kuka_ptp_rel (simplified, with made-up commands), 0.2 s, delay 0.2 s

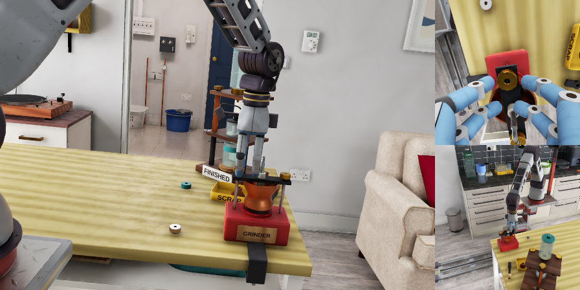R joints 45 36 97 0 47 -38, 640 -416 168, 0 -1 -100, 99 -12 0, 33, tips 18 -24 147, 18 25 146, -18 15 144, -18 -15 144. Torso joints 507. Base. Camera -230 -342 454, 96 0 -26, 3 -100 10

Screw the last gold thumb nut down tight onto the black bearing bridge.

PTP_REL {A1 -2.61, A2 -2.11, A3 4.12, A4 0.00, A5 -2.01, A6 2.62}
GRIP(32.7)
SET_index({index_x 0.0, index_y -1.8, index_z 0.0})
SET_middle({middle_x 0.0, middle_y 1.5, middle_z 0.2})
SET_ring({ring_x 0.0, ring_y -1.6, ring_z 0.2})
SET_base({forward -0.1, left 0.0, turn_left -0.05})
